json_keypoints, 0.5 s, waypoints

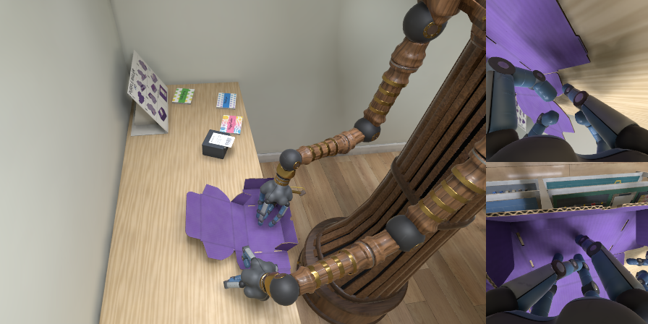R 589 -3 29, 28 25 -93, 69 62 37, 0, tips 0 28 160, 32 5 189, -1 35 189, -30 4 190. L 716 225 35, 25 -54 -81, -11 81 -58, 15, tips 0 0 179, 35 0 132, 0 -34 132, -34 0 132. Base. Camera 846 663 1107, -14 -67 -73, -99 16 5
{"right": {"points": [555.6, -32.2, 140.8, 582.2, -9.0, 25.7, 596.0, 3.5, 33.1], "thumb": [0.0, 27.5, 160.0], "index": [31.7, 4.9, 189.1], "middle": [-0.8, 35.2, 189.5], "ring": [-29.6, 3.7, 189.7]}, "left": {"points": [685.6, 289.5, 131.4, 713.9, 239.1, 24.9, 717.8, 211.1, 44.8], "thumb": [0.0, -0.2, 179.2], "index": [34.5, -0.3, 132.4], "middle": [-0.1, -34.4, 132.0], "ring": [-34.4, -0.2, 132.2]}, "base": [0.0, 0.0, 0.000]}

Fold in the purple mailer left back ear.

{"right": {"points": [556.2, -31.7, 131.0, 581.3, -9.2, 15.4, 595.3, 3.1, 22.6], "thumb": [0.0, 28.7, 159.1], "index": [34.4, 4.1, 190.0], "middle": [-0.8, 33.9, 189.2], "ring": [-45.9, -5.0, 189.3]}, "left": {"points": [707.4, 253.8, 116.4, 737.2, 201.5, 11.1, 742.0, 173.6, 32.2], "thumb": [0.0, -0.4, 179.1], "index": [34.6, -0.4, 132.3], "middle": [-0.1, -34.5, 132.3], "ring": [-34.8, -0.2, 132.0]}, "base": [-0.1, 0.0, 0.000]}
